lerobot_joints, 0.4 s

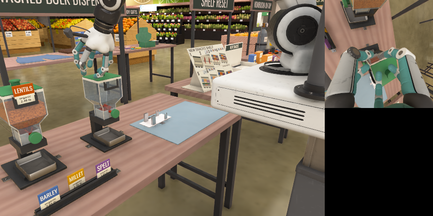R joints -31 21 108 -17 24 108, 602 299 320, 46 14 -88, 43 -90 8, 52, tips 0 -34 146, 32 -10 147, 20 27 147, -20 27 146, -32 -10 147. Torso joints 748. Base. Camera -146 694 480, 66 -66 -36, -71 -71 -1
{"j1.pos": -31.5, "j2.pos": 20.8, "j3.pos": 108.4, "j4.pos": -16.6, "j5.pos": 23.7, "j6.pos": 108.3, "grip.pos": 33, "thumb_x.pos": 0.0, "thumb_y.pos": -33.6, "thumb_z.pos": 146.4, "index_x.pos": 31.8, "index_y.pos": -10.4, "index_z.pos": 146.7, "middle_x.pos": 19.7, "middle_y.pos": 27.4, "middle_z.pos": 146.6, "ring_x.pos": -20.3, "ring_y.pos": 27.4, "ring_z.pos": 146.3, "little_x.pos": -32.2, "little_y.pos": -10.3, "little_z.pos": 146.7, "t1.pos": 747.9, "forward.pos": 0.0, "left.pos": 0.0, "turn_left.pos": 0.0}

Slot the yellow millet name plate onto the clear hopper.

{"j1.pos": -37.0, "j2.pos": 21.6, "j3.pos": 113.6, "j4.pos": -32.9, "j5.pos": 13.4, "j6.pos": 113.4, "grip.pos": 33, "thumb_x.pos": 0.0, "thumb_y.pos": -33.7, "thumb_z.pos": 146.4, "index_x.pos": 31.6, "index_y.pos": -10.0, "index_z.pos": 146.0, "middle_x.pos": 19.7, "middle_y.pos": 27.5, "middle_z.pos": 146.5, "ring_x.pos": -20.4, "ring_y.pos": 27.4, "ring_z.pos": 146.2, "little_x.pos": -32.6, "little_y.pos": -10.6, "little_z.pos": 146.6, "t1.pos": 747.9, "forward.pos": 0.2, "left.pos": 0.0, "turn_left.pos": 0.0}
